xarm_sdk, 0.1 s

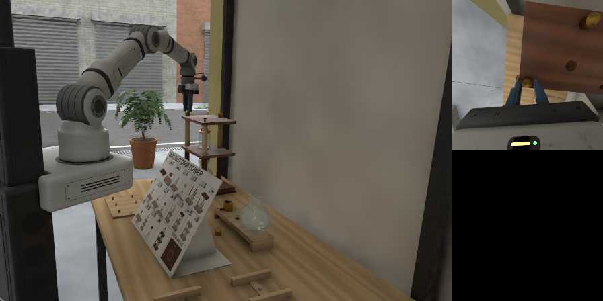R 740 194 1091, 0 0 -100, -24 -97 0, 26. Base. Camera -578 -984 1293, 79 57 -22, 59 -81 3
arm.set_servo_cartesian([740.5, 194.1, 1090.8, 179.8, -0.1, -13.9])
arm.set_gripper_position(199)
base.move(0.0, 0.0, 0.0)

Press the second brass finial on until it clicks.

arm.set_servo_cartesian([740.6, 194.2, 1101.0, 179.8, -0.1, -13.9])
base.move(0.3, 0.0, 0.0)
